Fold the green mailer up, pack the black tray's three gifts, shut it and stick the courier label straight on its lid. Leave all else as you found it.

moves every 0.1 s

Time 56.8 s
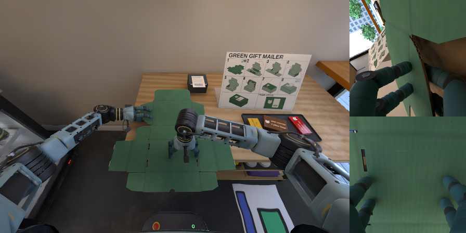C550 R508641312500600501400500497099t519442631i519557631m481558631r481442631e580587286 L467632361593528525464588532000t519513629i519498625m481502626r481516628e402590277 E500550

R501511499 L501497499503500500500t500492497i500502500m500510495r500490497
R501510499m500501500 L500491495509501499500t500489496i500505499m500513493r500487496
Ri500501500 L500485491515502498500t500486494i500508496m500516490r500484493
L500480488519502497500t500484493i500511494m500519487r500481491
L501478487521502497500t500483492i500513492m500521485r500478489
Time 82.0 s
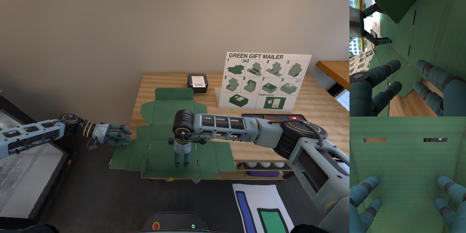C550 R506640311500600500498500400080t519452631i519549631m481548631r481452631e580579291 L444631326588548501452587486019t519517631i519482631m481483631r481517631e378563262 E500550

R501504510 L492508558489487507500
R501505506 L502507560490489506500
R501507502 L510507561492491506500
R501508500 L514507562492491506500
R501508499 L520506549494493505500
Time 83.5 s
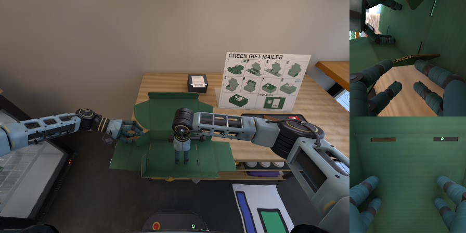C550 R506641314500600500498500400080t519452631i519548631m481548631r481452631e579579292 L458632328587550500451585480028t519516631i519472632m481484630r481516631e383563272 E500550

L529492467515509490500t500494498i500513496m500508497r500491497
L535493476515509490500m500507498
L541495485512507490500t500496499i500508498m500506499r500494498
L544498494508505493500t500505501i500502501m500491503r500508502
L545501504t500506502i500500502m500487504
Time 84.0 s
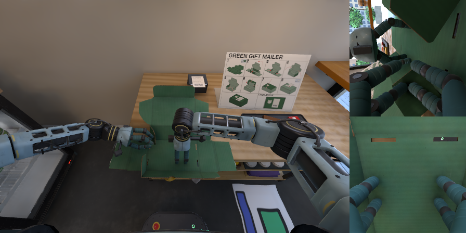C550 R506641314500600500498500400080t518452631i519548631m481548631r481452631e578579292 L474629320592538498462592500014t519513630i519483630m481489629r481511629e383567269 E500550

Rr500501500 L538505513502499498500m500486504
L528509521501494499500m500494502
L517508521500493500500m500499500r500503501
L509506514m500502499
L503503507500497500500r500502501
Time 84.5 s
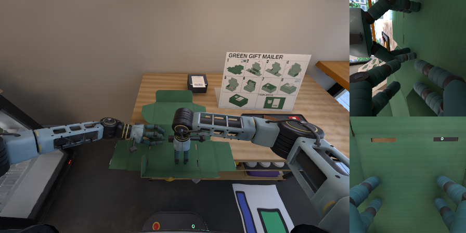C550 R506641314500600500497500400080t518452631i519548631m481548631r481452631e578579292 L483632327593537503463593499018t519517631i519483631m481482631r481517631e389572276 E500550

L501501502m500502500
hold
Rt500498500
hold
hold
L500500501
Ri500499500
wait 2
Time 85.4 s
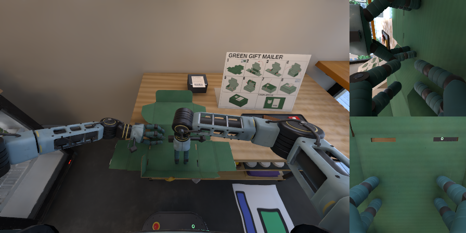C550 R506641314500600500498500400080t519452631i519548631m481548631r481452631e578579292 L483632327593537504463593499018t519517631i519483631m481483631r481518631e389572276 E500550

R501500500500500500500 Lr500500501
Rm500499501r500501501 Lr500499500
hold
hold
Rt500501500i500501500m500498500
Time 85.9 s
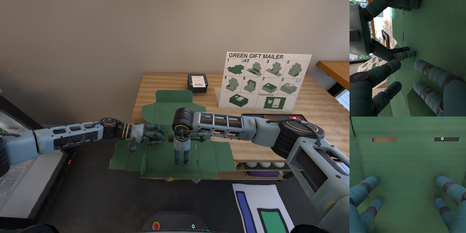C550 R506641313500600500497500400081t518450631i519547631m481548632r481453632e578579291 L483632327593537504463593498018t519517631i519483631m481483631r481517631e389572275 E500550

R501499499r500499500 Lr500501500
hold
hold
R500500499m500501500
hold
R500502499t500499500i500502500m500503500r500497500 L496497493500502501500
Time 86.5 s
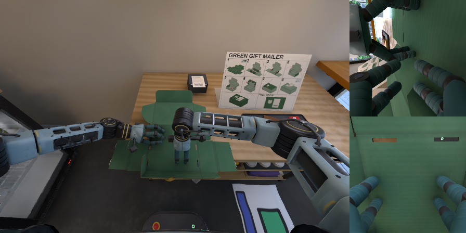C550 R506641313500600500498500400080t518451631i519548631m481547632r481452632e578579291 L483632327593537504463593499018t519517631i519483631m481483631r481517631e389572275 E500550

R501507498 L487492479500505501500
R501509498r500498499 L474489473500507501500
R501510498t500499500m500502499r500497499 L460491480
R501509498 L450495492
R501507499m500503500 L445497499
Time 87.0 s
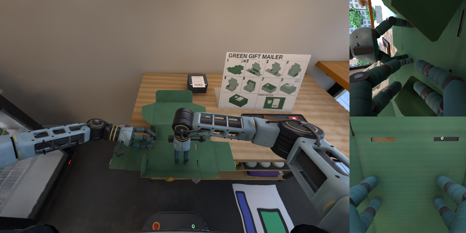C550 R506642314500600500498500400082t518450631i519549631m481548631r481451631e578579292 L471629320592538499462592501018t519517631i519483631m481483631r481517631e382567268 E500550

R501497499i500502500m500504500r500498500 L447493498
R502478499r500497500 L454486494
R501459499i500502500m500504500 L467476491
R501445498i500501500m500501500r500500501 L484465490
R501450498m500499500r500501500 L496465491
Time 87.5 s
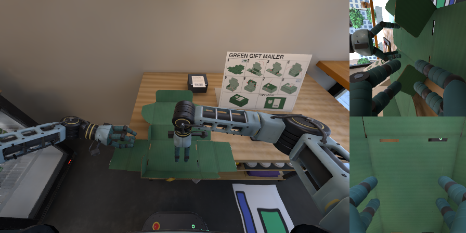C550 R506631313500600500497500400084t518450631i519550631m481551631r481449631e580575292 L453622318592538499462592501018t519517631i519483631m481483631r481517631e376562257 E500550

R502468499 L501477495
L502489498
R501496500
hold
hold
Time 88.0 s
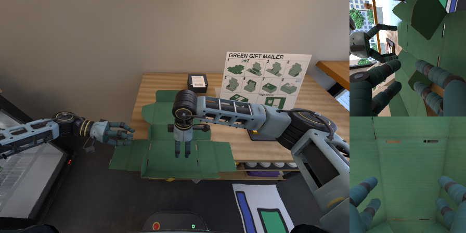C550 R506623313500600500497500400085t518450631i519551631m481550631r481450631e580572293 L453616317592538498462592501018t519517631i519483631m481483631r481517631e375560255 E500550

hold
L501500499
L501500499
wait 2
R512497493495509507500t500511500i500489500m500489500r500511500 L509497495506509506500t500511500i500490500m500489500r500510500
R524495488490518513500t500512500i500488500m500488500r500512500 L517495492511517511500t500523500i500478500m500477500r500522500
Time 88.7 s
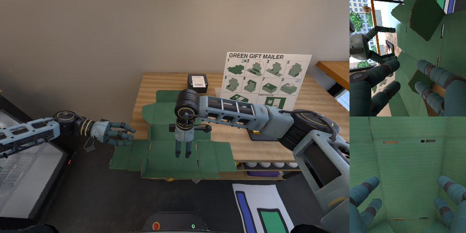C550 R507623312499600499495499400080t518452631i519549631m481548631r481452631e581572293 L454616316592539497461592503022t519519631i519481631m481481631r481519631e375560255 E500550

R534493484486525518500t500512500i500488500m500488500r500512500 L524493490515523515500t500529500i500471500m500471500r500529500
R537494483485527519500t500512500i500488500m500488500r500512500 L526493489517525517500
R537494482484528519500t500512500i500488500m500488500r500512500 L525494490517526517500m500487499e511489526
R536493481483528519500t500512500i500488500m500488500r500512500 L524495491517526517500e514488529
R536493481483528519500t500512500i500488500m500488500r500512500 L523496494517526517500e517485532
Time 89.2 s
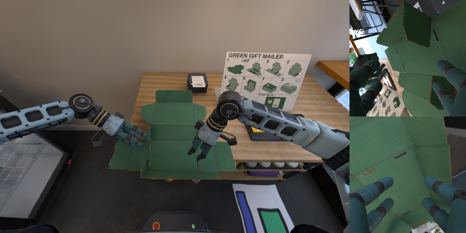C550 R520620305468594485462473412042t518472631i519530631m481530631r481470631e604575276 L463614312575562478449576540079t519548631i519453631m481453631r481547631e379557265 E500550

R536493482483528519500t500511500i500488500m500488500r500512500 L523498497518526517500e520486533
R537494481484528519500t500506500i500494500m500495500r500505500 L523499498518525517500
R537494481484528519500t500503500i500494500m500495500r500505500 L522500499518525517500
R536494481484528520500t500503499i500495499m500495499r500505499 L522500499518525517500
R535494481484528520500t500508497i500489496m500489496r500511496 L522500498518525517500
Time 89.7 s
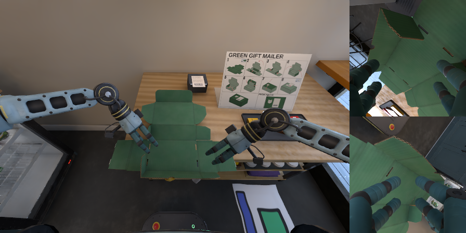C550 R535616296434574485443438446017t518484631i519517631m481518631r481483631e621566251 L473614311544586475458545579080t519548631i519452631m481452631r481548631e388550278 E500550

R535494481484528520500t501500500i500499500m500498500r500502500 L522500498517525517500
R535495480484527519500t500498501 L521501498517525517500
R531500476487524516500 L522506497518525517500
R526507470492519512500r500498501 L523514495518525517500
R516520458500510506500t500499500 L525528491518525517500
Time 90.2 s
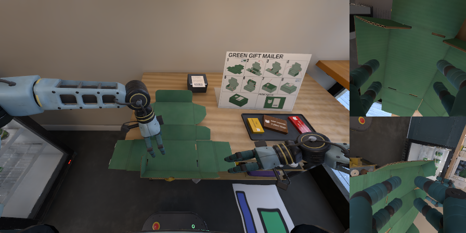C550 R548616286416554501447418479017t519483631i519517631m481516631r481484631e625547230 L482618311513598488484514598080t519548631i519452631m481452631r481548631e403544291 E500550

R507532449506502501500 L525541490517524516500
R496547456508497498500 L519556491512517511500
R489554469507496497500 L510563495
R489543484 L502549497e517521507
R492523493502498498500 L498527498501501500500
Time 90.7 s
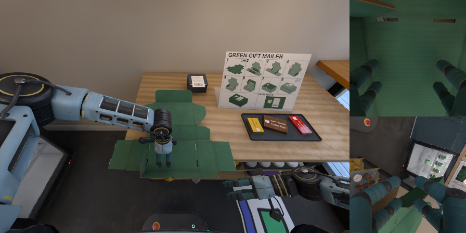C550 R546635273416554504447420470018t519483631i519517631m481517631r481483631e625548229 L487640308499600499502501600080t519548631i519452631m481452631r481548631e420550298 E500550

hold
L499501498
hold
hold
hold
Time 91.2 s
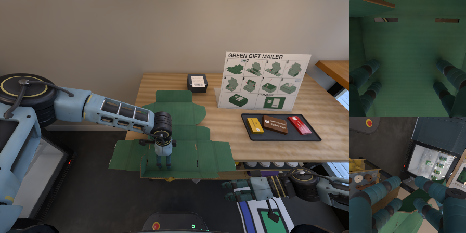C550 R546636272417555503447421470018t519483631i519517631m481517631r481483631e625550231 L488641308499600500502500600080t519548631i519452631m481452631r481548631e421550299 E500550

hold
L497499499
R498499499
hold
R499499500
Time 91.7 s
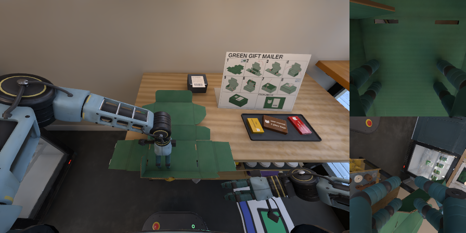C550 R546636272417555503447421470018t519483631i519517631m481517631r481483631e625550231 L487641308499600500502500600080t519548631i519452631m481452631r481548631e420550298 E500550

L499500500
hold
hold
R492500500 L499503499
R486500500 L499505499500500499500
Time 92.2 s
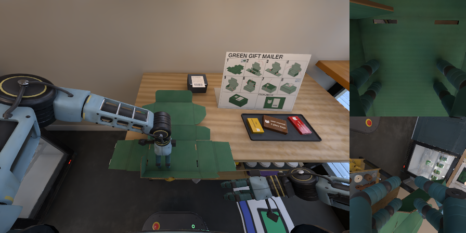C550 R544636273417555503447421470018t519483631i519517631m481517631r481483631e625550231 L487641309499600500502500600080t519548631i519452631m481452631r481548631e420550299 E500550

R481501501 L499507499
R480500503500500501500 L499508499
R484499517499500501500 L499509499
R489496532498501501500
R493495543
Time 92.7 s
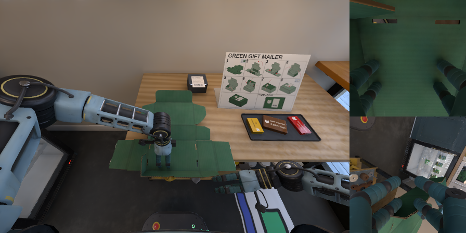C550 R538636280416554503448420471018t519483631i519517631m481517631r481483631e625556236 L487642309500600500502500600080t519548631i519452631m481452631r481548631e420551299 E500550

R494493547497502501500
R489491546493503504500 Lt500499500
R484488544489505507500
R478488538486507509500m500501500e491522527 Lm500500501
R472489531485508511500e490522525
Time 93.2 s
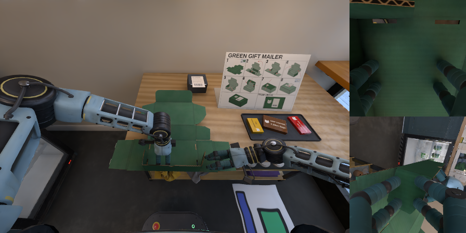C550 R533631298412547501453413485018t519483631i519517631m481516631r481483631e623567245 L487642309500600500502500600080t519548631i519452631m481451631r481548631e420551299 E500550

R465492522486508510500 Lr500501500
R460495514489507509500m500502501 Li500500501m500501501
R456497506493505506500
R456500498496502504500 Lt499500500
R462505488498498502500
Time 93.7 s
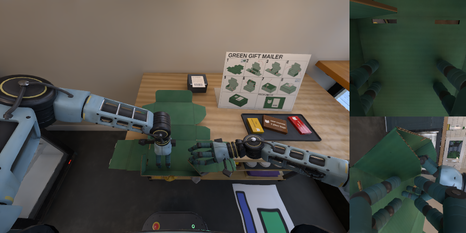C550 R515630302407537501463407500018t519483631i519517631m481518631r481483631e617576254 L487641309500600500502500600080t519548631i519452631m481451631r481548631e420551299 E500550

R472509481500494501500m500499500
R484508483500494500500 Lr500502500
hold
hold
hold
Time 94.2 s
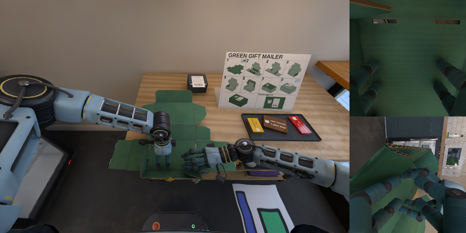C550 R510632297407537496463407498018t519483631i519517631m481517631r481483631e615579256 L487641309500600500502500600080t518548631i519452631m481452631r481548631e420551299 E500550

R499500500 Lm500502501
Lr500502501
R507497506500502500500 L499508499t500499501m500502500
R521492516500506500500 L499506499
R537490519500507499500 L499505499
R551492513 L499503499
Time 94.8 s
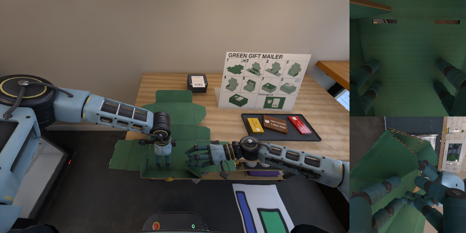C550 R516630301407538500462407500018t519483631i519517631m481517631r481483631e617576254 L487641309500600500502500600080t518548631i519452631m481452631r481548631e420551299 E500550

R556495509499503499500 L499501499r500502500
R556499512498502498500 L499500499
R551501522497502496500 L499498498m500499500
R547503534496502494500 L499496498m500499500
R540504543493504492500 L499496501m500501500
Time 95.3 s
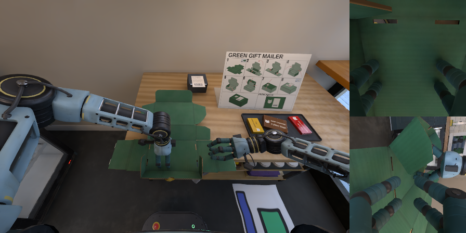C550 R539629309409542503459409504018t519483631i519517631m481517631r481483631e621570248 L487641308500600500502500600080t518548632i519452632m481453631r481549631e419550298 E500550

R534506549491507492500 L499497507t500497500i500506500m500507500r500494500
R527507553489510492500 L500499511t500501500i500499500m500499500r500501500
R519507556489512493500 L500501513i500499500r500500499
R509507558489512493500 L500504511
R499507560490511494500 L499506506
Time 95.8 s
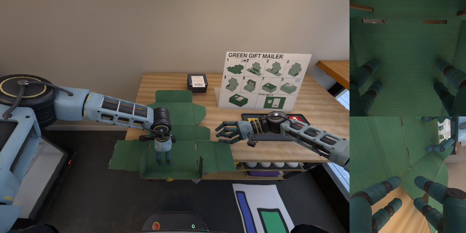C550 R551633331414551507452416524018t519483631i519517631m481517631r481483631e615574259 L487640313500600500502500600080t518548632i519452632m481453631r481548631e420551298 E500550

R492508562491510494500 L499507502t500500499
R489508563492509495500 L499508500
R482507550494507496500 L499509499
R472505527496504497500
R470502499499500498500 Li500501500r500500501
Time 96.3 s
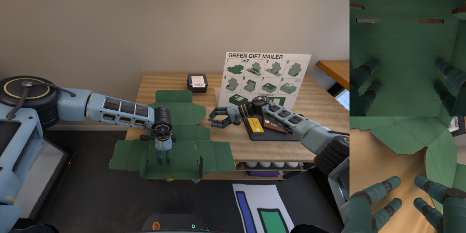C550 R546636354418556509451422538018t519483631i519517631m481517631r481483631e601579277 L487641314500600500503500600080t518547631i519451631m481452631r481548630e421552299 E500550

R477500475501496500500
R486497459502494501500
R492496452502493502500m500501500 Lt500501501i500501500
R493495451503493503500 Lr500499501
R492495451504492503500
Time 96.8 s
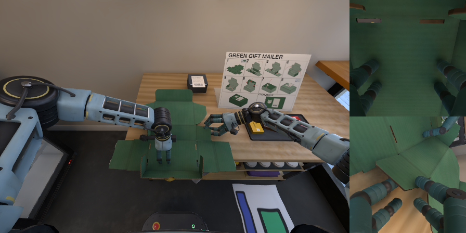C550 R539635339417556505449421532019t519483631i519518631m481517631r481483631e609577269 L487641314500600500503500600080t518548631i519452631m481452631r481549631e421552299 E500550

R488492453506492505500
R484489454510492507500e518492474
R477488460513492510500e513496478
R471490467515491512500 Lt501501500
R464492478515492511500
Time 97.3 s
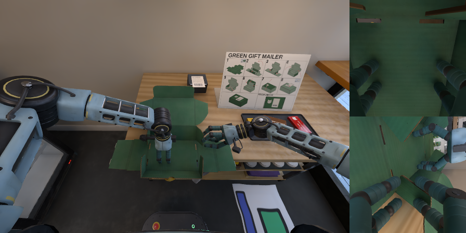C550 R532631321411546503455412514019t519483631i519518631m481515631r481483631e616575259 L487641314500600500503500600080t518548631i519452631m481452631r481549631e421552299 E500550

R457496488511493509500 Lr500498500
R455498500507495506500m500502501 Li500501501m500500501
R456502510
R464505520502501502500m500503501
R475508526501506501500m500501500
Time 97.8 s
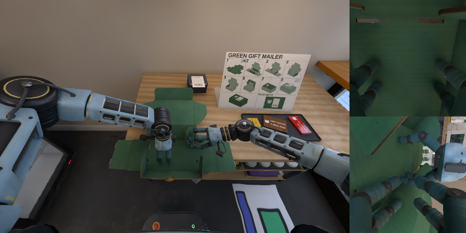C550 R514630321407538502462407501019t519483631i519518631m481517632r481483631e609582265 L487641314500600500503500600080t519548631i519451631m481452631r481548631e421552299 E500550

R486508524500508500500
Lt500502500
Rr500499500 Li500502500
R499501502
hold
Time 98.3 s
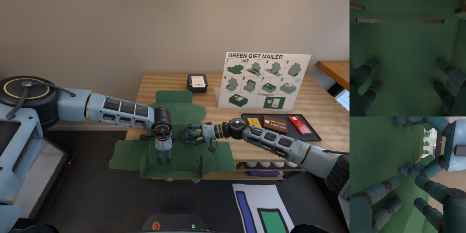C550 R511632328408538508463407504019t519483631i519518631m481518631r481483631e606585267 L488641314500600500503500600080t519548631i519452631m481452631r481549631e421552299 E500550

hold
Lr500497500
hold
Li500502501
R500501500
hold
Lr500498501
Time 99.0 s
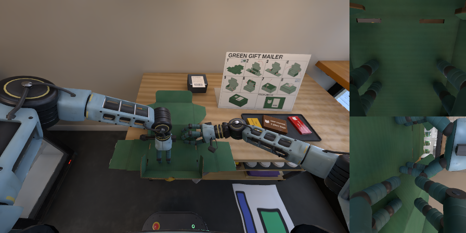C550 R511633328408538508463407504019t519483631i519518631m481518631r481483631e606585267 L488641314500600500503500600080t519548631i519452631m481452631r481548631e421552299 E500550

Lt500502501
hold
Rr500498501
R502499498t500494500i500506500m500506500r500492501
R514493484500496500500t500482500i500517500m500518500r500477500
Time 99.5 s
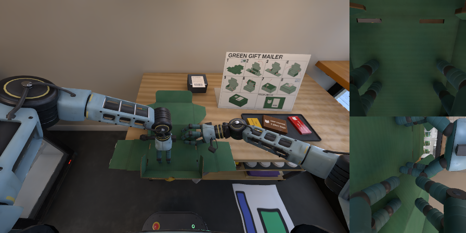C550 R511632327408538508462407504025t519479631i519520631m481520632r481480631e606585267 L488641314500600500503500600080t519548632i519452631m481452631r481548631e421552299 E500550

R531488470500493500500t500476500i500523500m500523500r500467498 Li500502500m500499500r500499500
R552488472t500482500r500468497
R565490483500496498500m500511499r500477496 Lt499502500
R553486490500497489500r500497500
R531479491499498477500r500508502 Lt499501499
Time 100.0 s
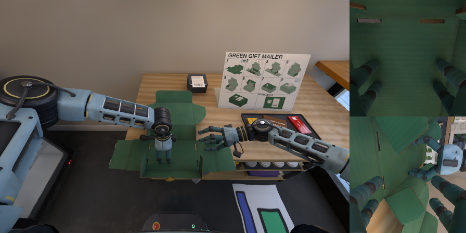C550 R532627318410544503456410501067t519458631i519541631m481542631r481448629e616575257 L487641314500600500503500600080t518548632i519452631m481452631r481548631e421552299 E500550

R511473489499498467500r500511502
R501470489499499462500i500501500
R495473492500500460500 Lt500501500
R492478498500500459500
R489483503500501458500
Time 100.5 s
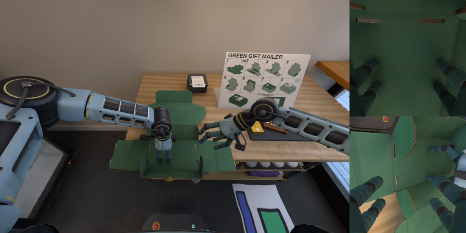C550 R533618314442581500419442501068t519458631i519542631m481542631r481457631e618564261 L487641314500600500503500600081t518549631i519452631m481452631r481547631e421552299 E500550

R487487507500501457500 Lr500500501
R485489508500501457500 Lt501500500
R485490508501500460500e446484561
R489492506501500471500e457486543
Lr500501500
